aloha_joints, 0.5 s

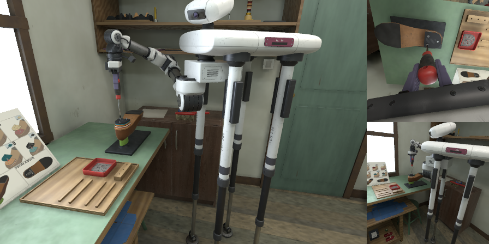R joints 92 109 -58 114 -60 108 -138, 561 -183 333, 3 -2 -100, 16 99 -1, 32. Torso joints 657. Base. Camera 567 874 521, -30 -89 -35, -95 31 2
[1.606, 1.896, -1.010, 1.990, -1.045, 1.893, -2.415, 0.29, 0.657, 0.000, 0.000, 0.000]

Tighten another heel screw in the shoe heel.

[1.638, 1.972, -1.063, 1.985, -1.016, 1.837, -1.475, 0.20, 0.655, 0.000, 0.000, 0.000]
